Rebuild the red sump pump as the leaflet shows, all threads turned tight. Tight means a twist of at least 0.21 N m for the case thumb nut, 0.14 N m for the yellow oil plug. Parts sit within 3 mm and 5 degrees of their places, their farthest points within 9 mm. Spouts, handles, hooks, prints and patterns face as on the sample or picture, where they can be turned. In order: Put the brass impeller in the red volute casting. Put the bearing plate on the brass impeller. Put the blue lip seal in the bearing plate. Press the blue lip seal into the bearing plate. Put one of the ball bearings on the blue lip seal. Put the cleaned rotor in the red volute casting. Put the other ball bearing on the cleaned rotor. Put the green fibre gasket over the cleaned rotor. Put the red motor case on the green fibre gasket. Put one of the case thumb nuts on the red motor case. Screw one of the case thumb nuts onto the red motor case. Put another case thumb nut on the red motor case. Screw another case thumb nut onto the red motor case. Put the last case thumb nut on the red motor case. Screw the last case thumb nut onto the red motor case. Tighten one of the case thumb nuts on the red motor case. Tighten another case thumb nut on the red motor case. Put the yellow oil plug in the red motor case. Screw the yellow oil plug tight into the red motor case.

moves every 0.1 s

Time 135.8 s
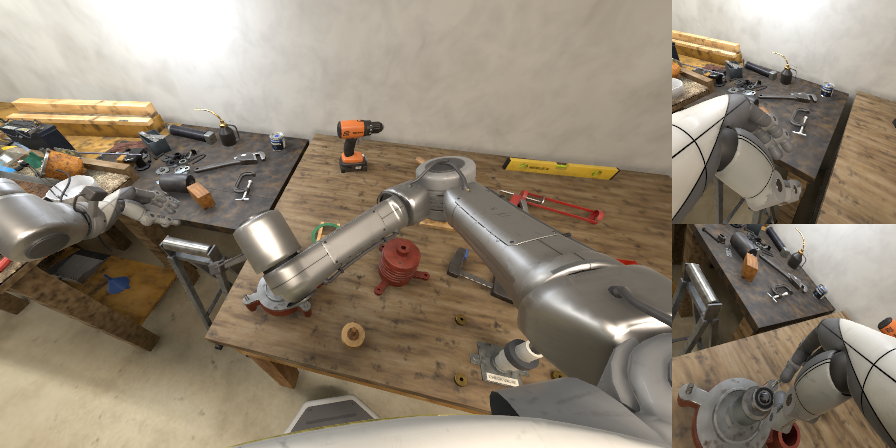C549 R465623329500600500470500595003t517536622i519565624m507546578r489544572e556577337 L406605350554577534553500415034t514474634i526424635m507424636r489457571e347548239

Rm500501502
hold
R501499499
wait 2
R503503499
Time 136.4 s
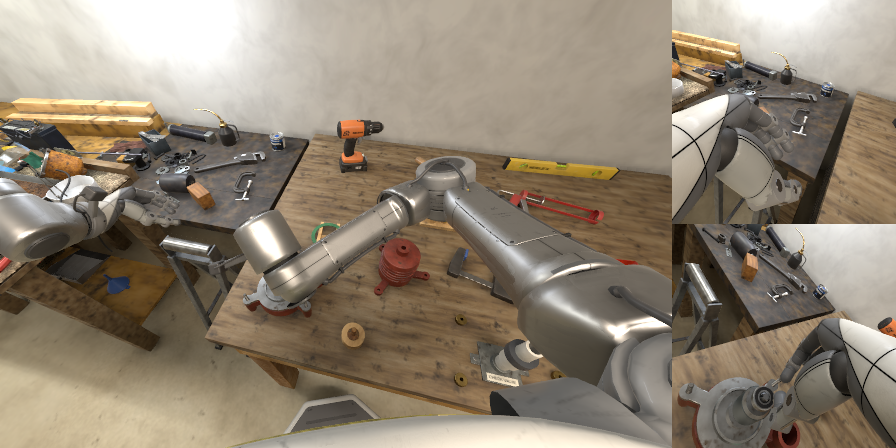C549 R465623329500600500470500595004t517536622i519565624m507547580r489544572e556576337 L406605350554577534553500415034t514474634i526424635m507424636r489457571e347548239

R506507498
R506511499
R504514499
R502514499
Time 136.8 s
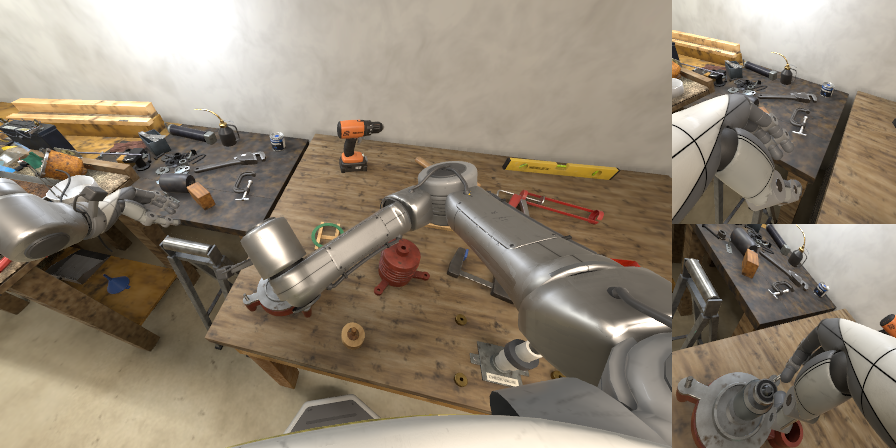C549 R467628329500600500470500595004t517536622i519565624m507547580r489544572e558579336 L406605350554577534553500415034t514474634i526424635m507424636r489457571e347548239

R501512499
R501510499
R501509498
R501509498
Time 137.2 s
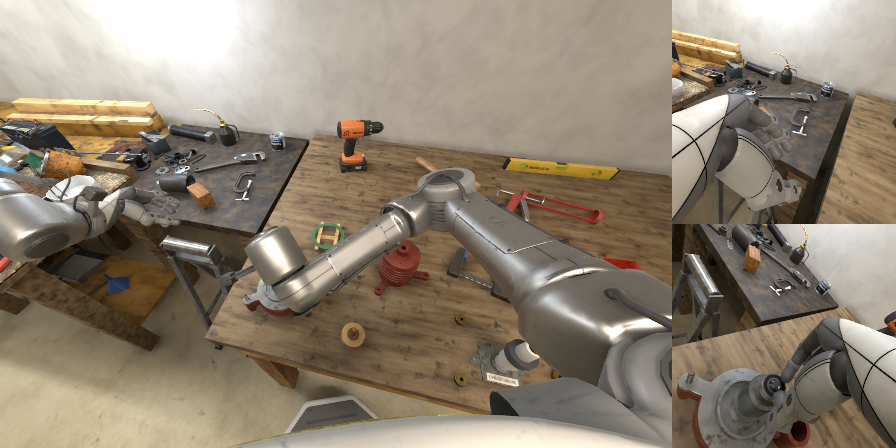C549 R467632329500600500470500595003t517536622i519565623m507547580r489544572e558582335 L406605350554577534553500415034t514474634i526424635m507424636r489457571e347548239

R502511498
R502513499t500502500i500499500e501504499
R502516499t501509498i501493498m500500498r500500498e501504499
R501516499t502518495i503485494m500500496r500500497
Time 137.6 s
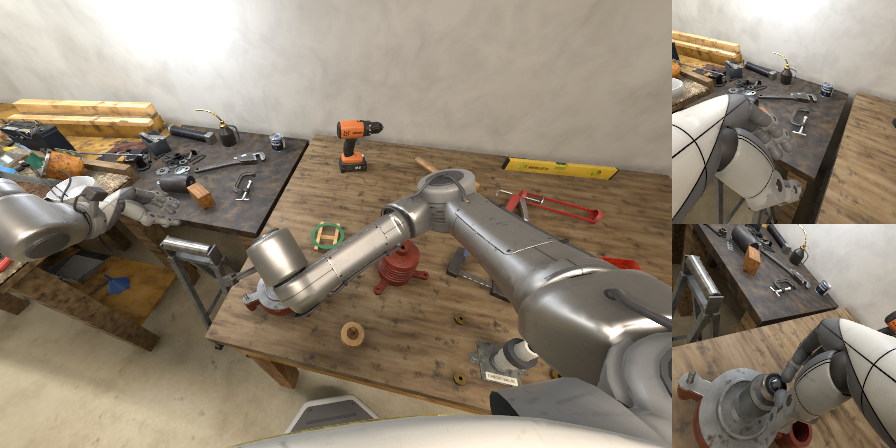C549 R466634330499600501470499595001t518538619i519562620m507547579r489544571e558583336 L406605350554577534553500415034t514474634i526424635m507424636r489457571e346548240

Rt503527490i505478488r500500497
Rt503528489i505476486m500500497r500500497
Rt502526490i504477487m500500497r500500497
R502514499500500499500t502525491i504479489m500500497r500500497
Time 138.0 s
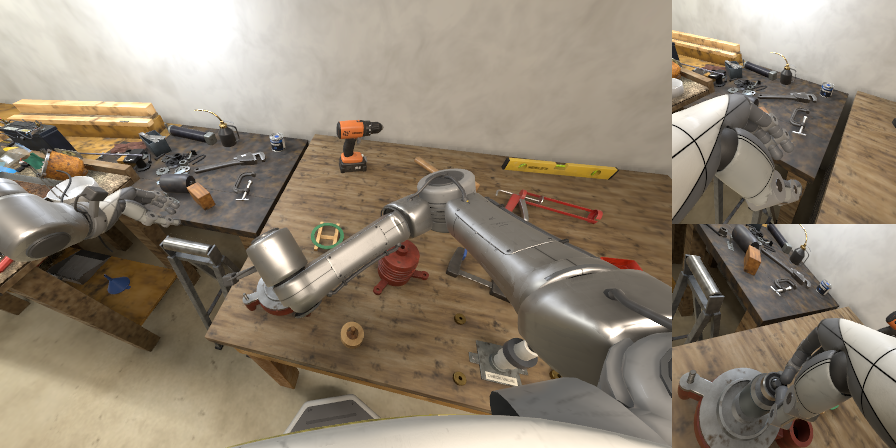C549 R466634330499600500470499595000t518540619i520561619m507547575r489544568e558583336 L406605351554577534553500415034t514474634i526424635m507424636r489457571e346548241

R502507499t502523492i504480490m500500497r500500497
R502499499t502521493i504481491m500500497r500501497
R501488499t501518493i503483491m500500497r500501497
R501477499t501513494i503488493m500500497r500501497
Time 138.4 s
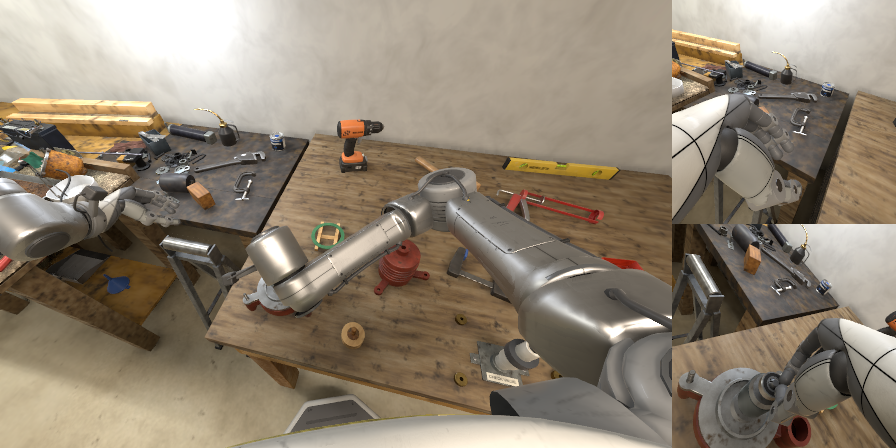C549 R467631329500600500470500595000t519546619i520556620m507547571r489544563e559581335 L406605350554577534553500415034t514474634i526424635m507424636r489457571e347548239

R502474498t499493503i499507504m499500500r500500499e497484505
R502480497t498491503i498509504m499500507r500499506
R502488498
Rt499495501i498504501m500500507r500499506
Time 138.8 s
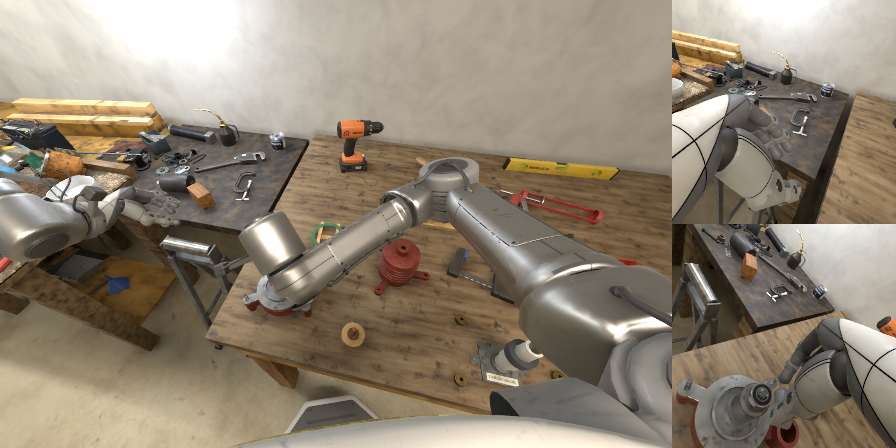C549 R467623329500600500470500595001t518538622i519564623m506547575r490544567e558577337 L406605350554577534553500415034t514474634i526424635m507424636r489457571e347548240

Rm500500502r500500505
Rm500500502r500500503
Rm500500503
hold
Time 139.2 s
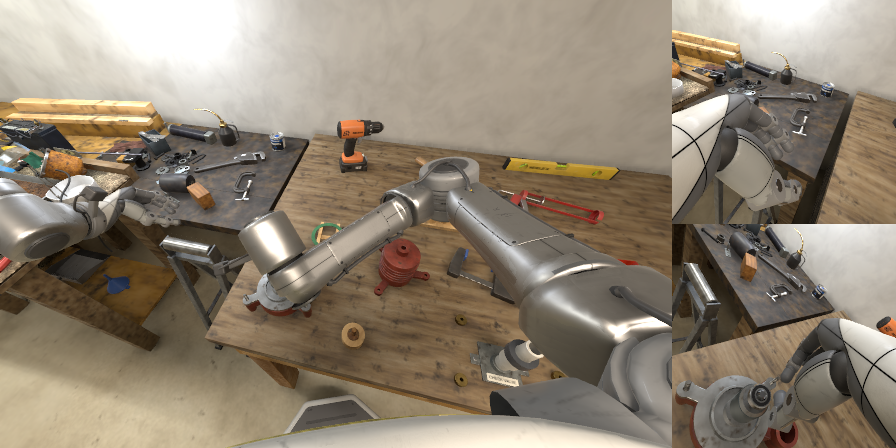C549 R467623329500600500470500595003t517537622i518565623m507546578r489543571e558577337 L406605350554577534553500415034t514474634i526424635m507424636r489457571e347548239

hold
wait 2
Rt500498501i500503501
Rt497486508i499520505m499505511r499500505
Rt493464512i500546503m498524532r498508526
